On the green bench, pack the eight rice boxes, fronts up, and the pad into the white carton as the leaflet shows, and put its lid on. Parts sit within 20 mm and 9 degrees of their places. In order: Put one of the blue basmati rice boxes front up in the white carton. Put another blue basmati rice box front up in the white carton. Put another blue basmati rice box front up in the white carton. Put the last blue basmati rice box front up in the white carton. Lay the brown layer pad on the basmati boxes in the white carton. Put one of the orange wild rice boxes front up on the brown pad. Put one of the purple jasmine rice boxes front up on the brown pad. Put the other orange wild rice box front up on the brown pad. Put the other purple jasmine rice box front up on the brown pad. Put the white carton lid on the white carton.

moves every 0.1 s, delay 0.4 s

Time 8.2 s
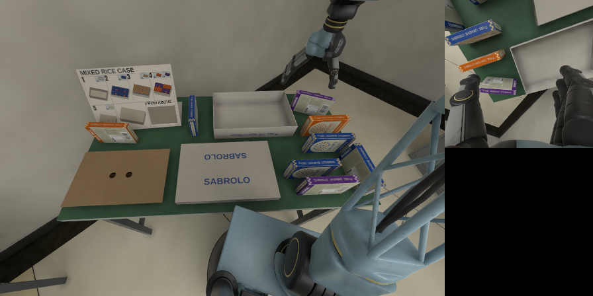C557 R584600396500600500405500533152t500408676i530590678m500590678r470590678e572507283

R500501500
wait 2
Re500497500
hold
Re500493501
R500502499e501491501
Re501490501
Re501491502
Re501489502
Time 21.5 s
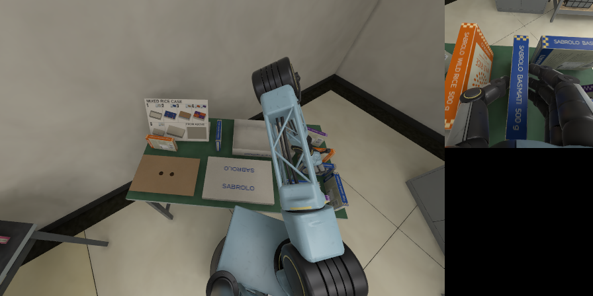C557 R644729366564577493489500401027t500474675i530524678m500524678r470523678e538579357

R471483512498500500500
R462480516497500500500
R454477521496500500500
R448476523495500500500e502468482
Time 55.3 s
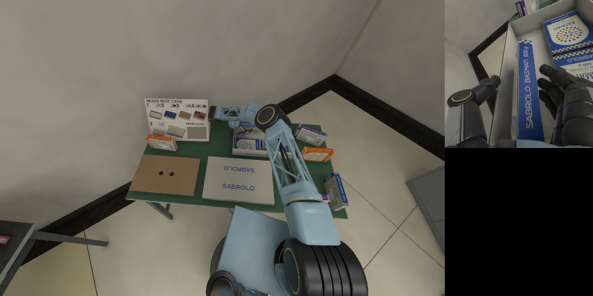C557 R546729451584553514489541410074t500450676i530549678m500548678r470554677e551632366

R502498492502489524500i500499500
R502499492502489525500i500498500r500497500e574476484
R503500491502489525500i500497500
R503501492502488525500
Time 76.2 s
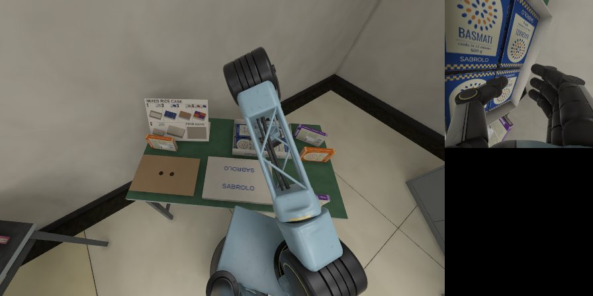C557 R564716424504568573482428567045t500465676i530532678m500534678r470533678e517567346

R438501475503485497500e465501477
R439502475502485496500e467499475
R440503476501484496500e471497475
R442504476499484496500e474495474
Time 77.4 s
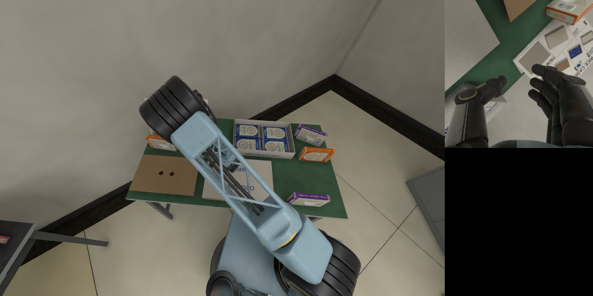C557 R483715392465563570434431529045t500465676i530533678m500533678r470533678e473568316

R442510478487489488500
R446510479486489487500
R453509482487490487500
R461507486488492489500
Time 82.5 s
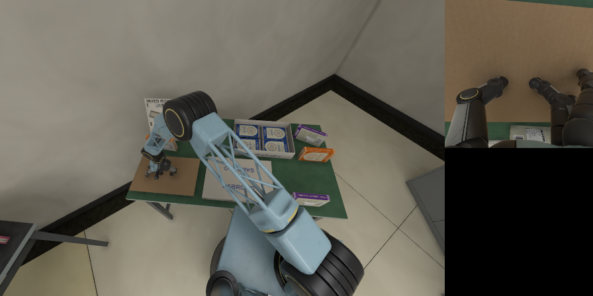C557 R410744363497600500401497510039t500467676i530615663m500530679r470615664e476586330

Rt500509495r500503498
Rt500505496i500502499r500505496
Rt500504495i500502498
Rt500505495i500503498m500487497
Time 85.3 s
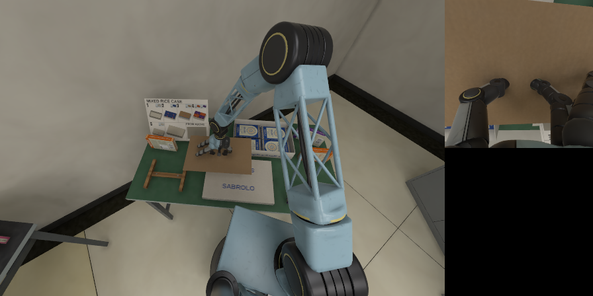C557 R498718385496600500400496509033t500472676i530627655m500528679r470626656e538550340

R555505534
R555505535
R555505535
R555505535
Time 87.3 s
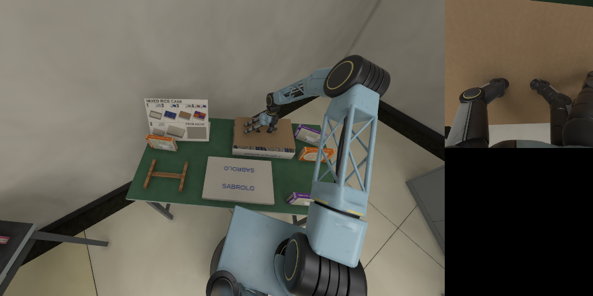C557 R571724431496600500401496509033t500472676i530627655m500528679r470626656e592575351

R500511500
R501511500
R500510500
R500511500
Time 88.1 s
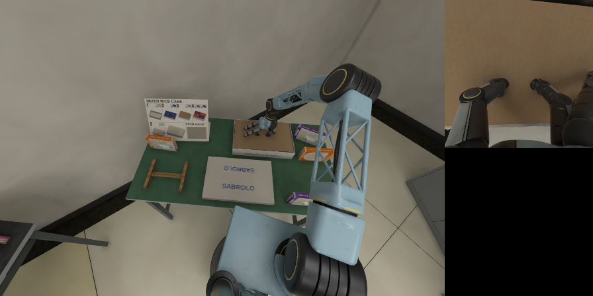C557 R571734431494600500401494509033t500472676i530627655m500528679r470626656e593582354

hold
hold
Rt500487499m500507500
Rm500508500
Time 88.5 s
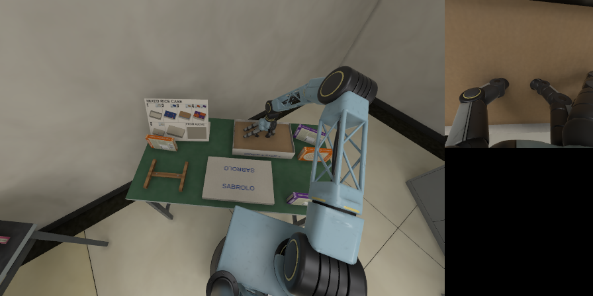C557 R571737431495600500401495509033t500472676i530627655m500528679r470626656e593584355

Rt500488499
Rt500486499m500510500
Rm500512502
Rt500487501m500513502
Rt500503501m500502501
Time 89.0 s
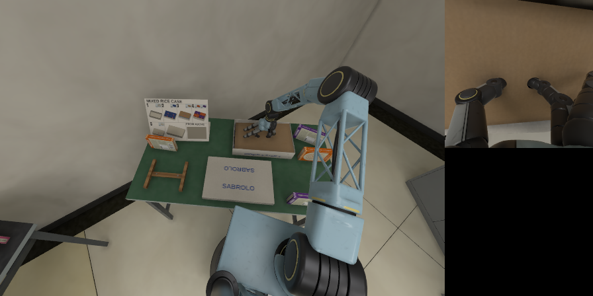C557 R571737431495600500401495509040t500466676i530627655m500529678r470626656e593584355

Rt500506503m500503502
Rt500509503m500499502
Rt500509501m500499500
R499502499t500508500
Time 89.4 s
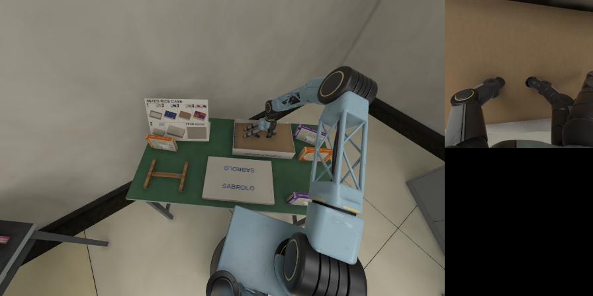C557 R571737431494600500401494509052t500459675i530627655m500534678r470626656e593584355

Rt500505498m500499499
Rt500500497
R499501500t500494496
R500499500t500491498
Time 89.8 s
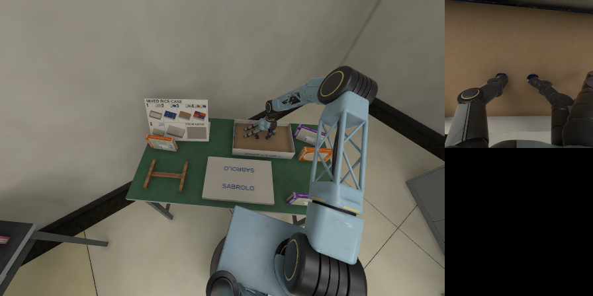C557 R572737431495600500401495509042t500467677i530627655m500533679r470626656e593584355

R500498500t500495500
Rt500499502
R500500500m500500499
hold
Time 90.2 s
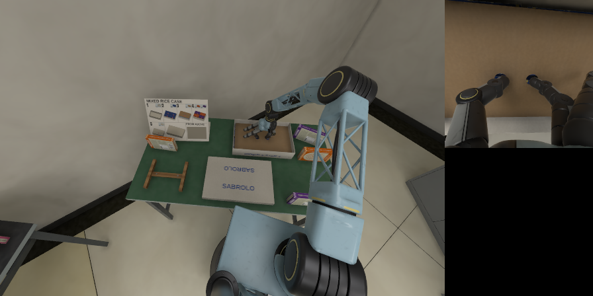C557 R571737430495600500401495509042t500467674i530627655m500532679r470626656e593584354

hold
Rt500501500
R502499499501500500500t500498500i500463523m500503500r500465522
R509491493506497497500i500459523r500459522
R519481486512493494500i500461517r500461517
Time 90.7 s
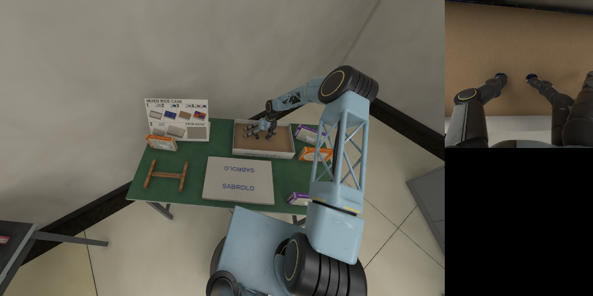C557 R571737430495600500401494509044t500464676i530627655m500532678r470626656e593584354

R526475480515489491500i500478505r500478505
R531475477516488489500i500487501r500487501
R526480480512488489500i500489500r500489500
R520485485507490491500i500489500r500489500
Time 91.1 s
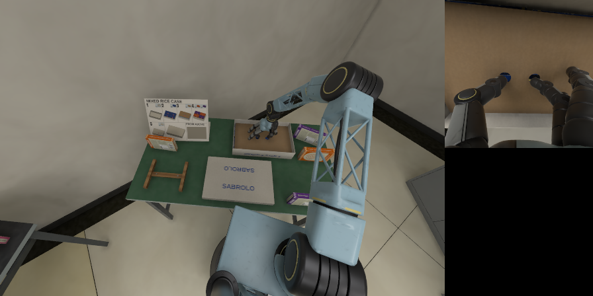C557 R574734429497600506400497506048t500463676i530593676m500534678r470593676e592580353

R518490488505491491500i500489500r500489500
R518491488504492491500i500489500r500489500
R517488487503491490500i500489500r500489500
R521487485502488488500i500489500r500489500
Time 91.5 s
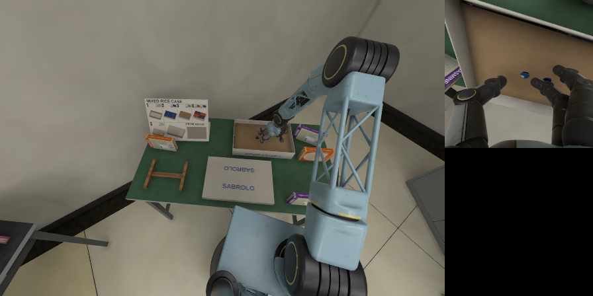C557 R586724421509596526401512490048t500463676i530574678m500535678r470574678e581560346

R526486484501486486500i500489500r500488500
R528485484498484484500i500488500r500488500e450498496
R530484483495482482500i500488500r500488500e458500496
R532486482491482481500i500488500r500488500e463501496
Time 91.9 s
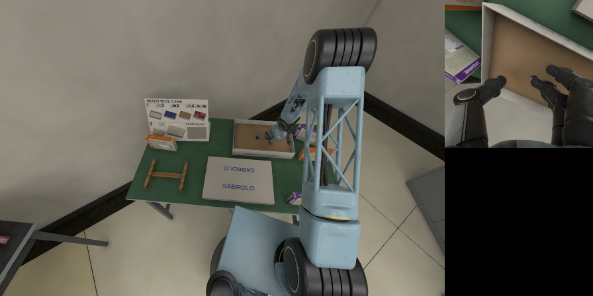C557 R593720416516593533405523479049t500463676i530562678m500535678r470562678e564553344

R530488483489482481500i500488500r500488500e470503497
R528490485487483481500t500501500i500501500m500499500r500501500e482502498
R528491485485484481500t500506499i500500499m500497500r500501500
R527494486483485482500t500501500i500498500m500501500r500498500
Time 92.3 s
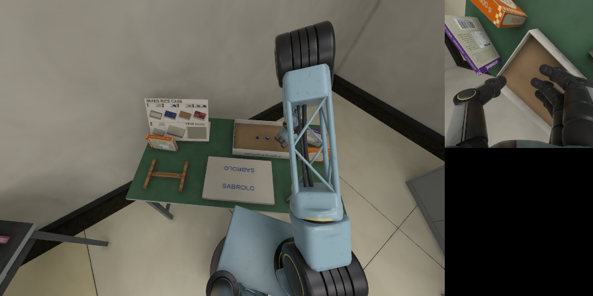C557 R606712408528589535423543454049t500462676i530547678m500535678r470547678e544552343

R525496488481486482500t500499500i500495500m500501500
R525499490480487482500r500495500
R524501490480489483500i500496500r500495500
R523503491480491483500t500503500i500499500m500498500r500499500
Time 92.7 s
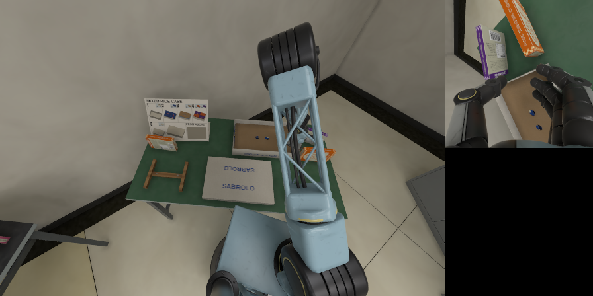C557 R618707401544586527450548428045t500465675i530542678m500534678r470543678e535553343

R521505493479492483500t500508498i500498499m500496499r500498499
R519508495480494484500t500499500i500498500m500501500r500499500
R518509495482496485500m500502500
R516511496485497487500
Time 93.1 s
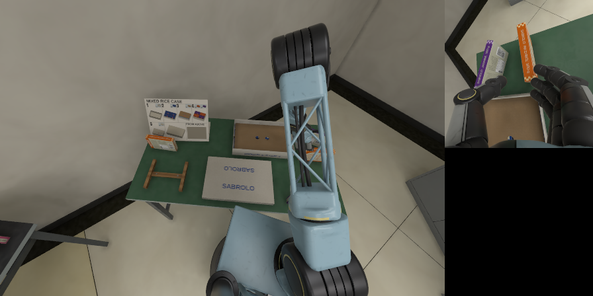C557 R629706396561579512476533409048t500463676i530537678m500535678r470537678e542554344

R514512497487498489500
R510510498492499492500
R504506500
hold
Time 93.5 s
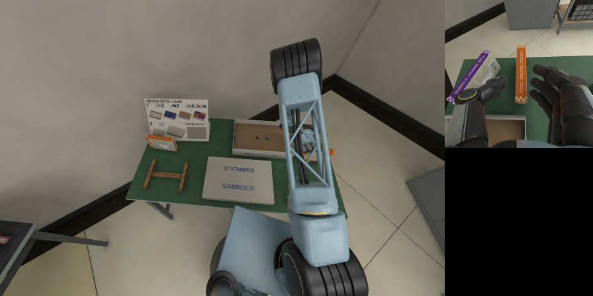C557 R638708393576565497489509401047t500464675i530535678m500535678r470536678e545563350

R499500500500500500500
R500501500
hold
R504508499t500503500i500497500m500497500r500497500
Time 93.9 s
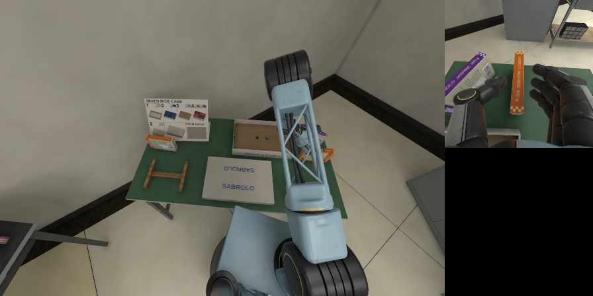C557 R641711393582557493491500400049t500463675i530535678m500535678r470536678e544573355

R509518499i500499500m500499500r500499500
R514526498t500509498i500496499m500496499r500496499
R516529498t500501500i500499500m500498500r500498500
R516527498t500504500i500497500m500497500r500497500
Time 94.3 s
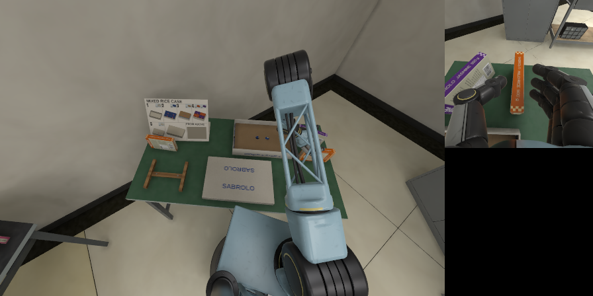C557 R641711393582557492491500400049t500463675i530535678m500535678r470536678e544573355

R514525498t500508499i500495500m500495500r500495500
R511521498t500498501i500500501m500500501r500500501
R508516499
R505510499t500494501
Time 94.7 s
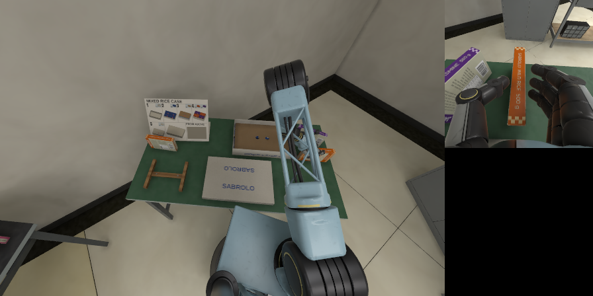C557 R646720392582557492490500400040t500468675i530532677m500532677r470533677e546581359

Ri500502500r500501500
R501502500
hold
Ri500499500m500499500r500499500
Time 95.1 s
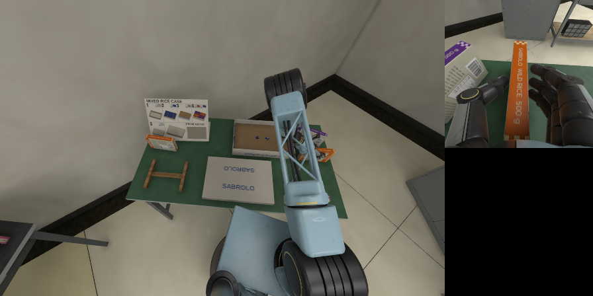C557 R652729391582557492491500400040t500468676i530531678m500531678r470531678e549590362

Rt500504500i500495500m500495500r500495500
Rt500507500i500492500m500492500r500492500
Rt500510500i500490500m500490500r500490500
Rt500512500i500489500r500489500
Rt500504501i500494500m500498500r500494500
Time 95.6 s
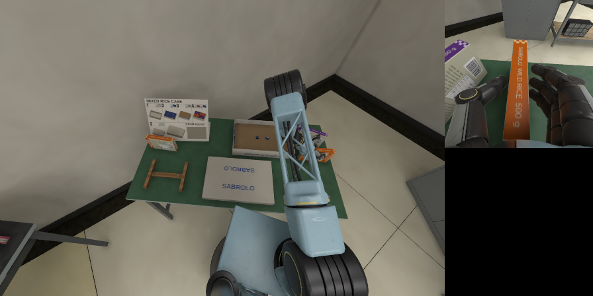C557 R652730391582557492491500400042t500466676i530532678m500531678r470531678e549591362

Rt500505498i500497498m500496498r500497498
Rt500513495i500493497m500492497r500494497
Rt500521491i500489496m500488496r500489496
Rt500522491i500488496m500488496r500488496
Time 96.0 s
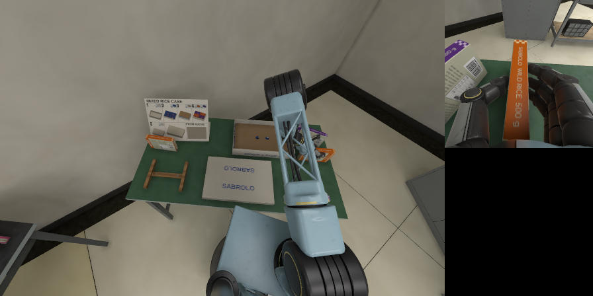C557 R652730391582557492491500400028t500472676i530524679m500523679r470523679e549591362

Rt500522491i500487496m500486496r500487496
R500493500
R499482501
R498468502498500500500
R495457503495499500500
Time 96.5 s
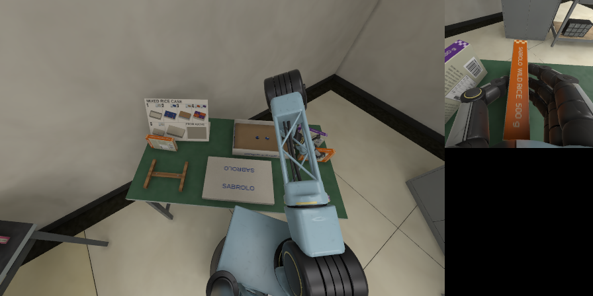C557 R652730391582557492491500400026t500474676i530523678m500523678r470522678e549591362

R487452507490499501500
R474452511484499501500
R459462515483500501500
R446477516486501501500
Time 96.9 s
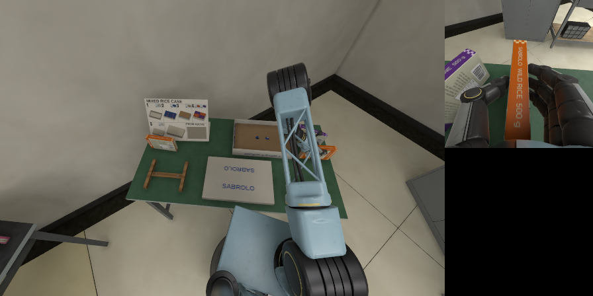C557 R651720392582557492491498400025t500474676i530523678m500522678r470522678e549584360

R438489515489501500500
R436495515492501500500
R436499515494501500500
R436501515495501500500
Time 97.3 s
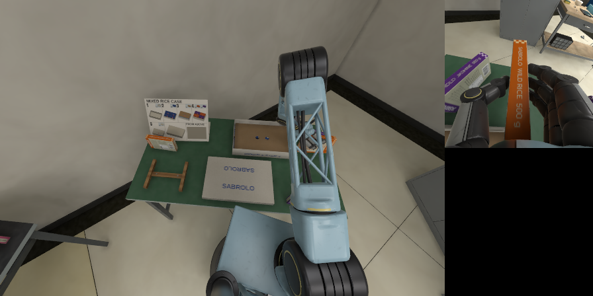C557 R638702397581556481493478403025t500474676i530523678m500522678r470522678e552569354

R436502515496500500500
R436502515497500500500
R436503514497501500500
R436504514497501500500
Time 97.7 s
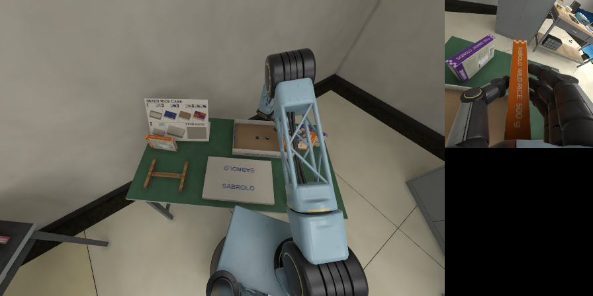C557 R615700402580554475492468406025t500474676i530523678m500522678r470522678e544570354

R437505514497500500500e471520501
R438505514497500500500e471522501
R442505513
R448505512498500500500
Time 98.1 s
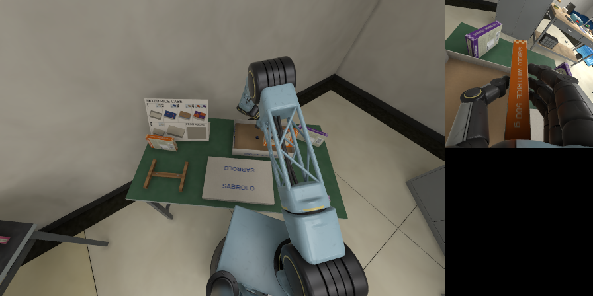C557 R585701409580553471492463408025t500474676i530523678m500522678r470522678e533576354

R456506509
R464507508499500500500
R476505505
R490503502
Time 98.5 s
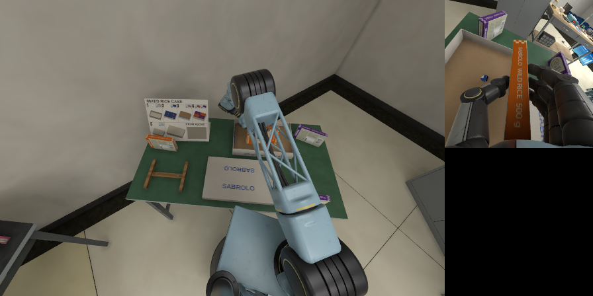C557 R559703415580552469491460409025t500474676i530523678m500522678r470522678e522585355

hold
hold
R500501500
R498507498499501501500
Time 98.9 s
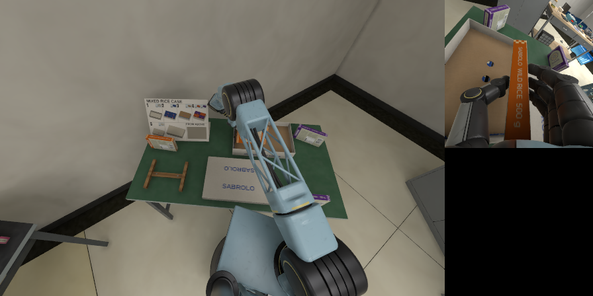C557 R546705418580552468491458410025t500473676i530523678m500522678r470522678e515594356

R497515495
R497520494
R496520494
R495519494
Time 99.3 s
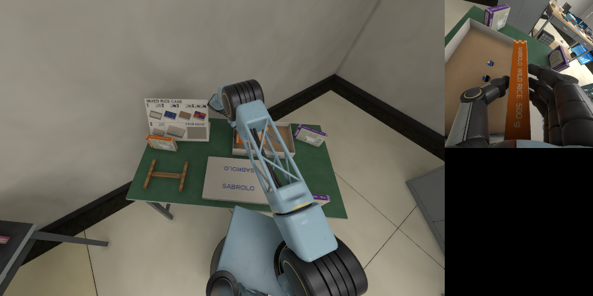C557 R545706418579552468491458410025t500473676i530523678m500522678r470522678e515595356

R496518494
R497514496
R498511497
R499507499500500500500
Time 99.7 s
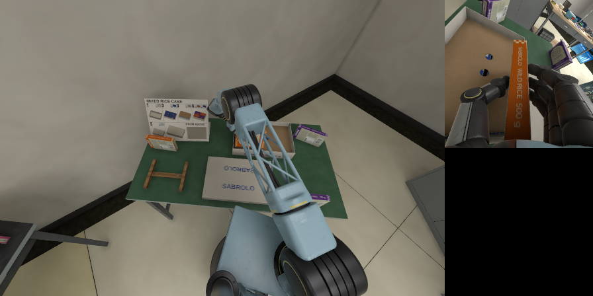C557 R544714415579552467491457410025t500473676i530523678m500522678r470522678e514600357

R500505499
R500502500
hold
hold
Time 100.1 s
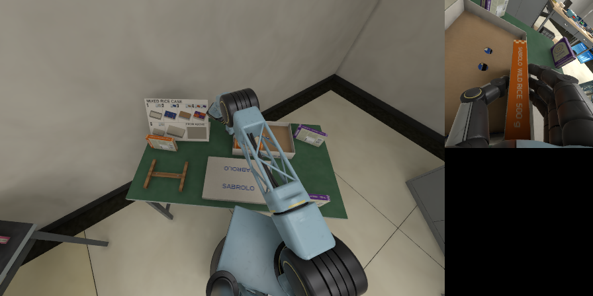C557 R543720414579552467491457410025t500473676i530523678m500522678r470522678e513604357

R500500500
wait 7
Rt500521492i500488496m500488496r500489496
R500501499t500510496i500494498m500494498r500494498
R500502499t500499500i500500501m500500501r500500501
R500502499i500501500m500501500r500501500
Ri500501500
Rt500500499i500501499m500501499r500501499
Rt500499500i500502500m500502500r500502500
Rt500495500i500506500m500506500r500506500
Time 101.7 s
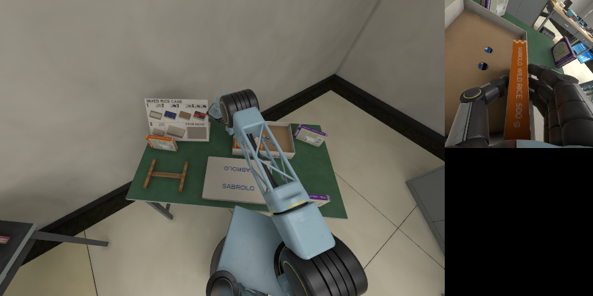C557 R543720414579552467491457410028t500472676i530523679m500523679r470523679e513605358

Rt500491500i500509500m500510500r500510500
Rt500486500i500511500m500511500r500511500
Rt500483499i500511499m500511499r500512499
Rt500482499i500511500m500511500r500511500
Rt500482499i500511500m500512500r500512500
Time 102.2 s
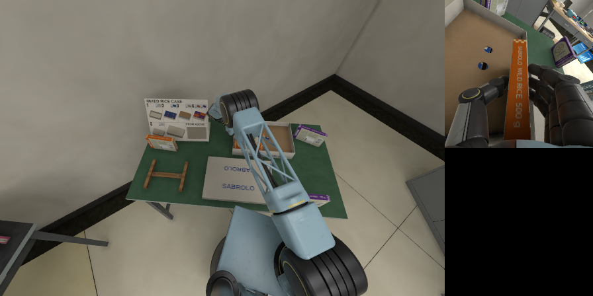C557 R543721414579552467491457410032t500470676i530526679m500526679r470525679e513605357

Rt500485498i500510500m500510500r500510500
Rt500490499r500506500
hold
Rt500499500i500501500
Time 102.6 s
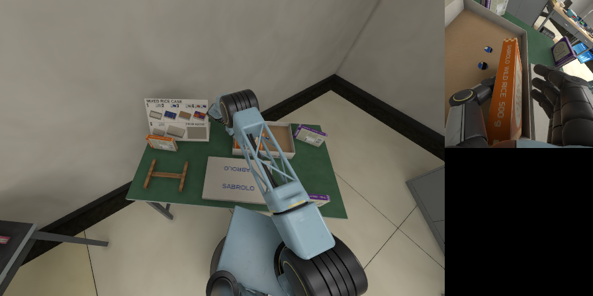C557 R543721414579552467491457410059t500455676i530537678m500537678r470537678e513605357

Rt500503501
Rt500506501
Rt500508501
R500501499t500508501
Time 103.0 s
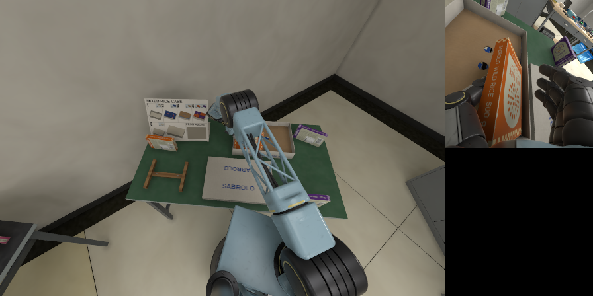C557 R543721414579552467491457410087t500438674i530548678m500548678r470548678e513605358

Rt500508501
Rt500507501
Rt500507501
hold
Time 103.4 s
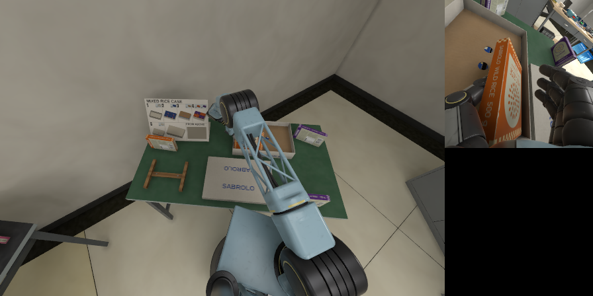C557 R543721414579552467491457410086t500439675i530548678m500548678r470548678e513605357

R501500501501503506500t500504500
R502499504501507515500
R504498506502510522500
R505498507502511524500
